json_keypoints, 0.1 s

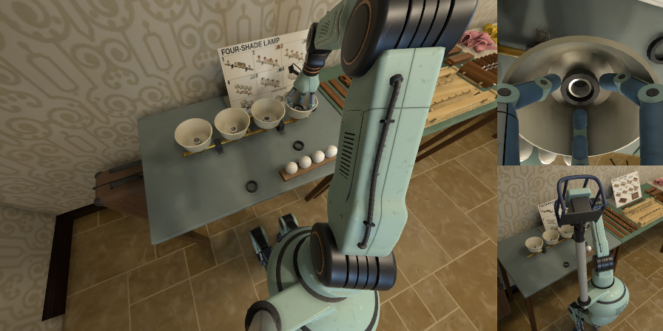R 480 -229 116, -1 1 -100, -29 -96 0, 50, tips 0 -33 146, 29 16 146, -29 16 146. Base. Head -22 62. Camera 37 186 625, 44 -18 -88, -38 -93 0
{"arm": {"points": [482.0, -230.0, 235.6, 490.5, -195.9, 115.6, 470.2, -262.7, 115.5], "thumb": [0.0, -32.8, 146.2], "index": [28.7, 16.3, 146.2], "middle": [-28.6, 16.3, 146.2]}, "base": [0.0, 0.0, 0.000], "head": [-0.385, 1.080]}

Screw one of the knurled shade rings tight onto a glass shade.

{"arm": {"points": [481.8, -230.2, 235.7, 473.0, -194.8, 116.0, 487.3, -263.9, 115.3], "thumb": [0.0, -33.8, 146.2], "index": [28.8, 16.4, 146.1], "middle": [-28.2, 16.0, 146.1]}, "base": [0.2, 0.2, 0.000]}
